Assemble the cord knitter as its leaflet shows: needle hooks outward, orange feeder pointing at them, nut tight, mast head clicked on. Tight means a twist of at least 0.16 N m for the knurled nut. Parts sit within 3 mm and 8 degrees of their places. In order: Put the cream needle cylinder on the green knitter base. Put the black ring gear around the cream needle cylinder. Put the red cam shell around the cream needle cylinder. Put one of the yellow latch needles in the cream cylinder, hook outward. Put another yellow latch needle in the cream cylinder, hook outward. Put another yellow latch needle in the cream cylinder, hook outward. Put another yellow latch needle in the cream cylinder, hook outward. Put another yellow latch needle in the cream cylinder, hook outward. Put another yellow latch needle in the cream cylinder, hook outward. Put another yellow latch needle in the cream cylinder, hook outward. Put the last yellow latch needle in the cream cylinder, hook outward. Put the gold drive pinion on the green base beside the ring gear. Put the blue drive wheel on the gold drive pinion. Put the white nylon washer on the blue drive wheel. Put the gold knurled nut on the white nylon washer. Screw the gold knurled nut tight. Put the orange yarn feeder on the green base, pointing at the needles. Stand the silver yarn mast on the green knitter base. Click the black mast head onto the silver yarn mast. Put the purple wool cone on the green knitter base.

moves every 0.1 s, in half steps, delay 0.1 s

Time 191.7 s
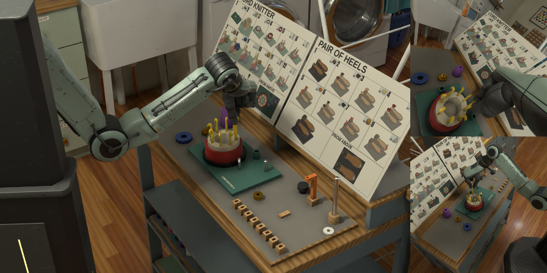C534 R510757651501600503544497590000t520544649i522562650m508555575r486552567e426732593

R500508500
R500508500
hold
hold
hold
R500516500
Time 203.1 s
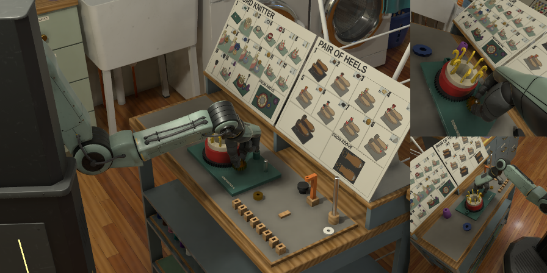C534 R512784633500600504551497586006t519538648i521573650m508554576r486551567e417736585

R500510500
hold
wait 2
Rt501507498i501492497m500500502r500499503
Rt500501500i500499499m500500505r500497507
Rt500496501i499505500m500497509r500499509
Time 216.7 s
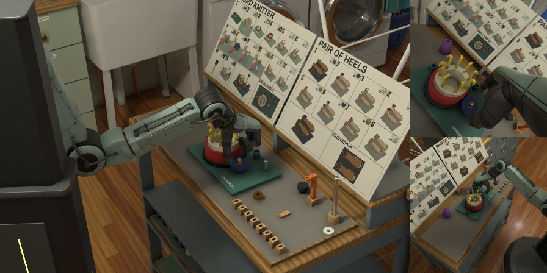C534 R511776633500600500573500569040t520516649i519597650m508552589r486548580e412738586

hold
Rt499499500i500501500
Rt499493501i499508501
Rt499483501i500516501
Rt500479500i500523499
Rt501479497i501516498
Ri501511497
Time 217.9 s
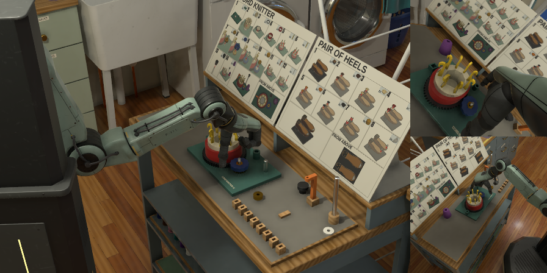C534 R512776633500600500573500569081t520488647i520624648m508552589r486548580e412738586

R500496470500508500500t500513502i500486502
R501492447500512500500t500513501i500487501
R501492429500516500500t499511500i499489500
R501492416500520500500t499510500i499489497
R502492410498522501500t500508498i500489491
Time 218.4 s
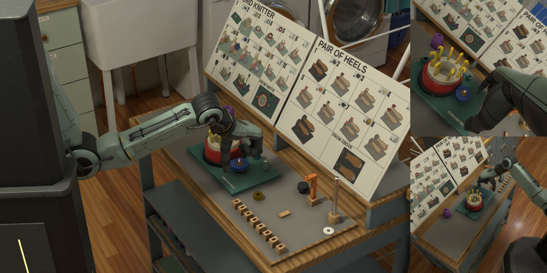C534 R512774618500600501581499559052t519506649i519603649m508552589r486548580e408739582

R503494408498524501500t500510492i501490486
R503496408500524500500t501510486i502491484
R505496407498524501500t502510482i502491489
R510496409498524501500t502508487i501497495
R524500413498526501500i500497499
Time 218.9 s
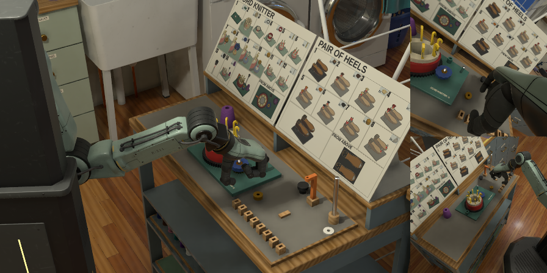C534 R514773592500600501592500539028t522523631i522587631m508552589r486548580e406739578

R541506419498528501500t500503498i500498500
R560508434497528499500
R574512447497526499500t500501500
R584514462497526499500
R588516474497524499500t501503499i501497499m500500499r500500499
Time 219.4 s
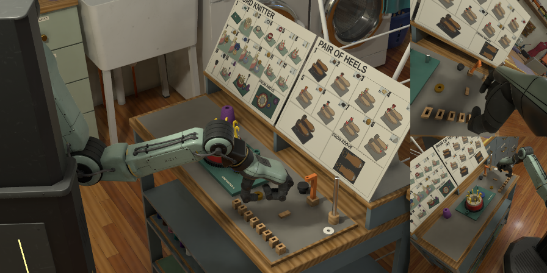C534 R531776575499600501599501514024t522526629i522585631m508552589r486548580e419736575

R589518480499522498500t500502500i500499500m500500501r500500501
R589520480499522498500t500501500r500500501
R586524479499522498500i500501500m500500501r500500501
R581530482498520496500i500501500
R572532487498518496500
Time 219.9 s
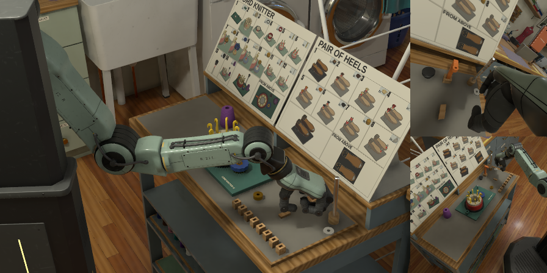C534 R555783569499600501600501493022t522527629i523585630m508552590r486548580e439726574

R564532489498516496500
R552530491498514496500
R531528495
R513524500499504498500
hold
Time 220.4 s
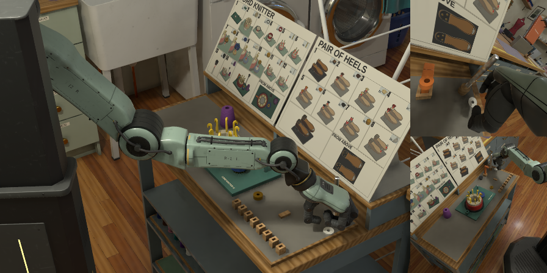C534 R566791567499600500599501483022t522527629i523585630m508552590r486548580e452717573

R501502502
hold
hold
R500514500
R500528500
R498528501
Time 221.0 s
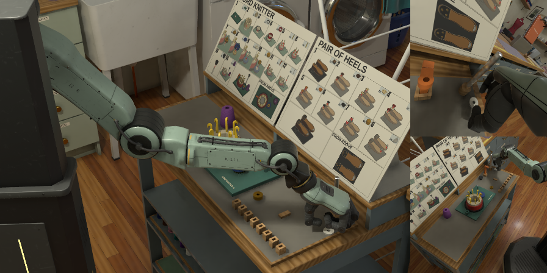C534 R566793567500600500599500483022t522527629i523585630m508552590r486548580e453716573

R500520500
R498512501
R498504501
hold
hold
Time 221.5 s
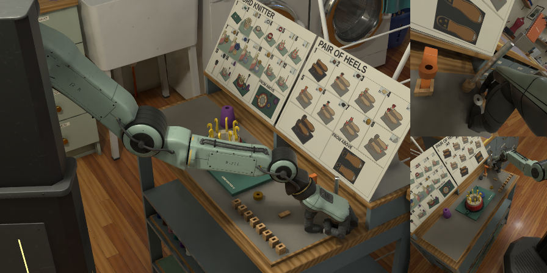C534 R566797567500600500598500483022t522527629i523585630m508552590r486548580e453716573

Rt500503500i500497500
Rt500505500i500495500
hold
Ri500496500
Ri500496501
Rt500501500i500496501
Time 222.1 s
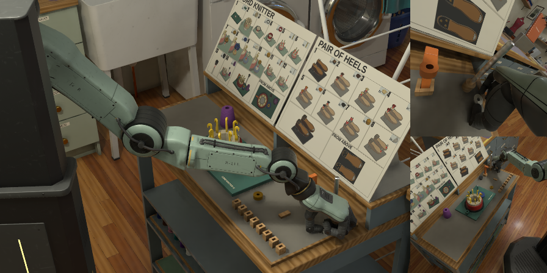C534 R566797567500600500598500483014t522533629i523579630m508552590r486548580e453716573

Rt500502500i500496501
Rt500504500i500495500
Rt500504500i500495500
Rt500500499i500499499m500500499r500500499
Rt501502498i501497498m500500497r500500497
Rm500499496r500500496
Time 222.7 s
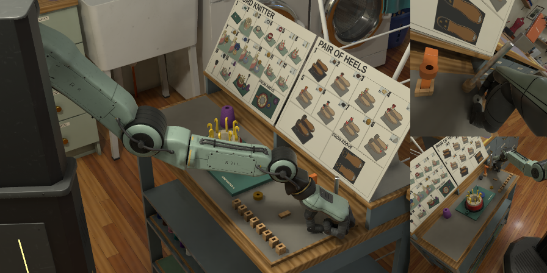C534 R566797567500600500599500483011t522534628i524575630m508552589r486548579e453716573

Rt501503499m500500496
Ri500496499m500500496r500500496
Rt499502499m500500496
Rm500500496r500500497
Rm500500496r500501497
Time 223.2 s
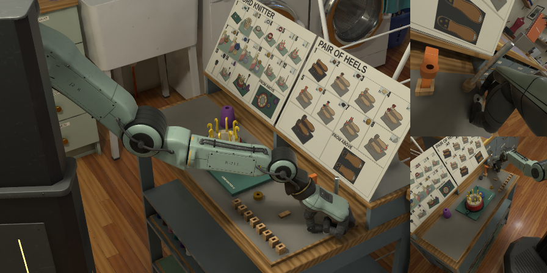C534 R566797567500600500599500483009t523535628i524576630m508552582r486548574e453716573

R494492501
R478476505500498500500m500501497r500501497
R466464509500496500500t500503499i501495498r500501498
R452462512500494500500r500501498
R442466515500494500500t500503500i500498500r500501499
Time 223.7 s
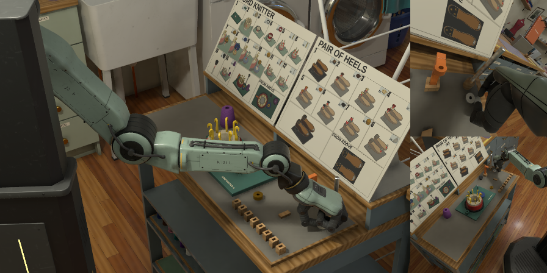C534 R559790568500600500599500485005t522538627i524571629m508553578r486550570e443724574

R439470517500494500500
R431470519501494502500t500501501i500500502m500499512r500498511
R418472521501492502500t500503501i500497501
R407474524501490502500t500504501i500496501
R394476531499488503500t500505500i501495500r500500502
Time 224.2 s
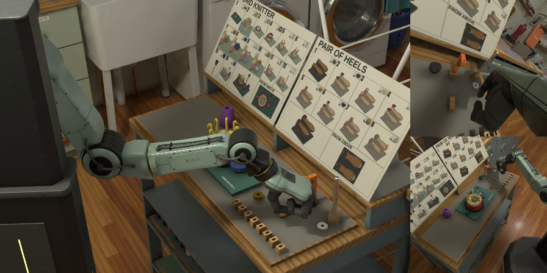C534 R538783573501600500600499492000t522541629i524568631m508552589r486548580e421735576

R390478540499488503500t500504500i501495500
R402482563501486502500t500504500i501496500
R421486587501486502500t500504500i500497500
R451492608501486502500t500504500
R475496620501486502500t500504500
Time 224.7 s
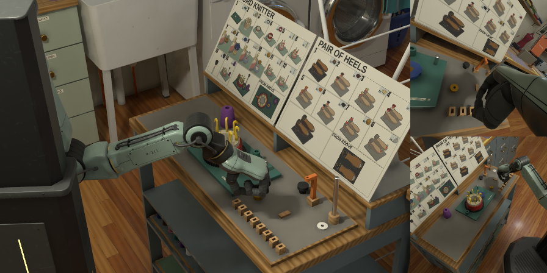C534 R514778592501600499600499504000t522547629i525563631m508552590r487548580e400740580

R489498625502488504500t500501499i500498499m500500499
R497500626501488502500t501503498i501495498m500500497r500500497
R497500624503488501500m500499496r500500496
R495502616503488501500i501496498m500500496
R497510585m500500496r500500497
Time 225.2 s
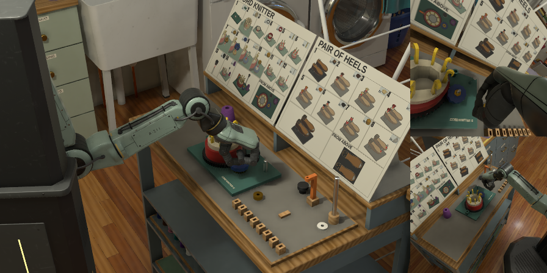C534 R512778626500600499599500515000t523547629i525562631m508552586r487548576e404739586

R498518548502496499500t500504498m500500496r500500497
R500514521502496499500m500500496r500500497
R500504504m500500496r500501497
Rr500501497
Rm500501497
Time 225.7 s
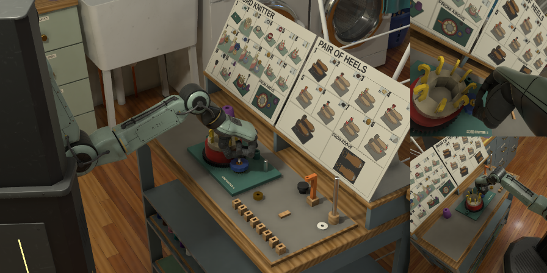C534 R511781633500600500598500518000t522548629i526562631m508552580r487549571e405739587

R503500496501502502500t500503498r500501498
R513500473503508501500t500498500i499503499m500500502r500500501
R525500444504514500500t500489500i498515500m500500507r500499506
R538500414507522501500t500483501i497521500m499501509r500499507
R549500392507528501500t500483500i498518500m499500508r500499507
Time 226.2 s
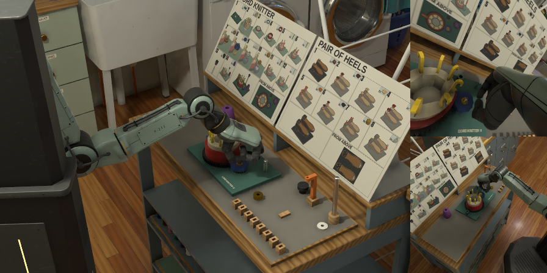C534 R517781621499600503600500507006t522538629i524575631m508553585r487549575e407739586

R556500384506532499500t500489501i499510500
R561500384506532499500t500495500r500500503
R571504390506532499500r500500501
R582508398505534497500
R593510410505534497500
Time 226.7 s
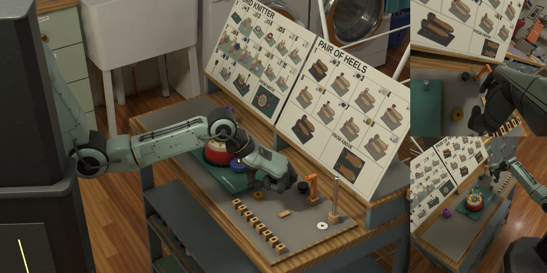C534 R536782591501599511597501477022t522527629i523585631m507552589r487548580e419736581

R597514419505532497500
R593518428504528495500
R584520435503526494500
R565524452502522495500
R545530469500514496500
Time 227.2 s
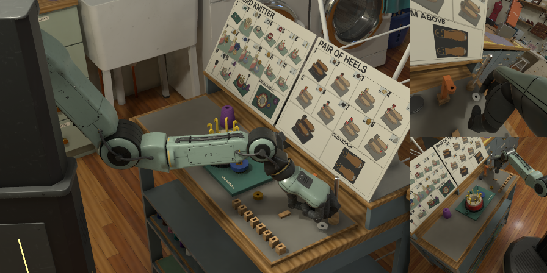C534 R560788573506599515588502453022t522527629i523585631m507552589r487548580e441725577

R525526487500508496500
hold
hold
hold
R501502502
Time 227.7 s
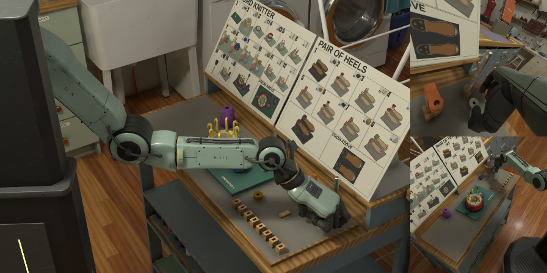C534 R563791571509598515587500450022t522527629i523585631m507552589r487548580e444723577

R501516502
R502528504
R502526504
R500518504500500500500
R499510503
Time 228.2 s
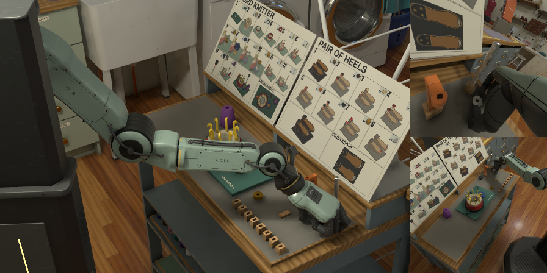C534 R563797572508598515587500450022t522527629i523585631m507552589r487548580e446722577

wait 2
R500502500t500502500i500498500
R500504500t500505500i500495500
hold
Ri500495500
Rt500502500i501495500
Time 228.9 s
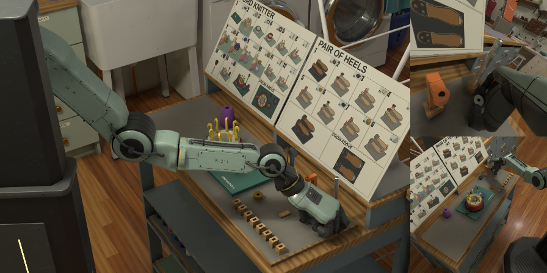C534 R563797572509598515587500450016t522531629i523581630m507552589r487548580e446722577

Rt500502500i501495500
Rt500503500i501495500
Rt500503500i500495500
Rt500499500i500499500
Rt500501499i500498498m500500498r500500498
Rt500503499i500497498m501500496r500500496
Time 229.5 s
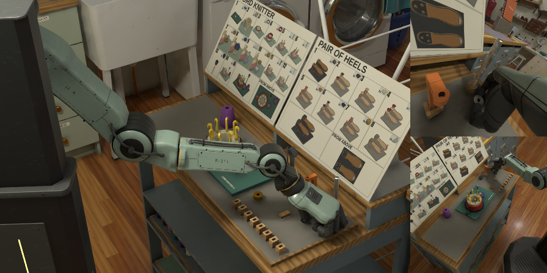C534 R563797572509598515587500450012t522533628i524575630m507552589r487548579e446722577

Rt500504499
Rm500500496r500500496
Ri501496499m500500496r500500497
Rt500502499m500500496r500500497
Rm500500496r500501497
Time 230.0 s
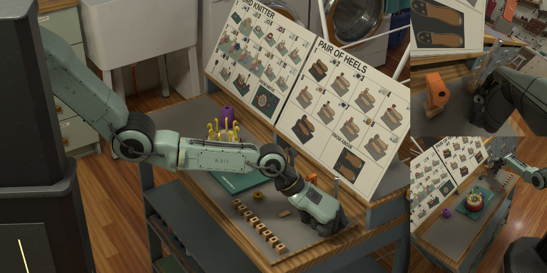C534 R563797572509598515587500450010t522535628i524576630m508552582r487548573e446722577

R498500501
R498496501m500501497r500501498
R500492500
R500488500t500500499m500501499r500501499
R500486500i500497499m500500502r500501500
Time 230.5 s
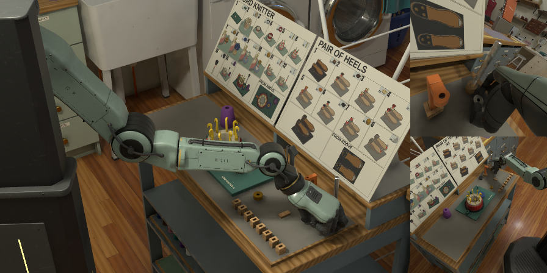C534 R563796572509598515587500450010t522535629i524575631m508553578r487550570e445722577

R500484500r500500501
Rm500499503r500499502
hold
hold
hold
R479480516500494500500
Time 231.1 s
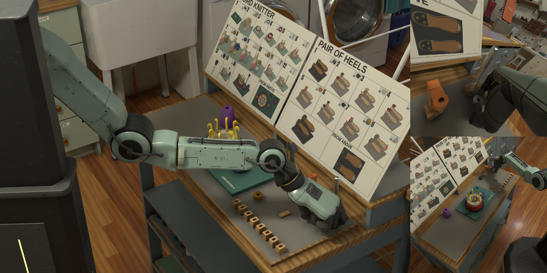C534 R563794572509598515587500450010t523534628i524575631m508552581r487549572e445722577

R456462532500486500500
R437458544499482498500
R430460551499478498500
R423464559500476500500
R412468569501472502500t500503499i501496498
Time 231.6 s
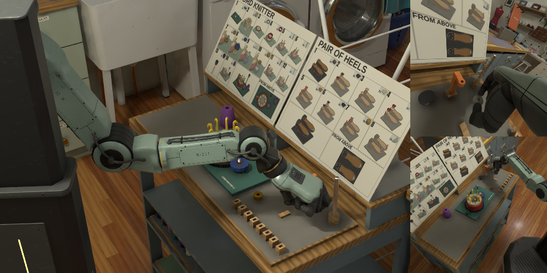C534 R549784583508598515593498464010t522534628i524575631m508552581r487549572e426733579

R407474581501468502500m500501499r500501499
R411482592500466500500i501495498m500501498r500501498
R419488604500466500500m500501497
R431496613501468502500r500501498
R442500617503468501500
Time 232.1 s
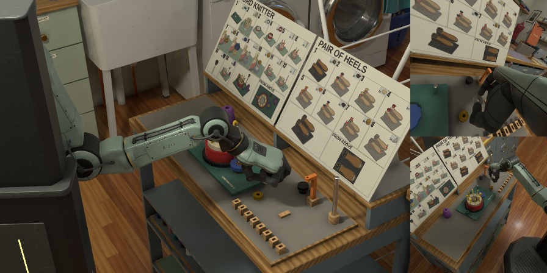C534 R525778607504599516600497492011t523535629i524575631m508554579r487550570e407739582

R446500617502468499500
R452504602502472499500
R465516571503480501500
R480520540503488501500
R493514517i500496499
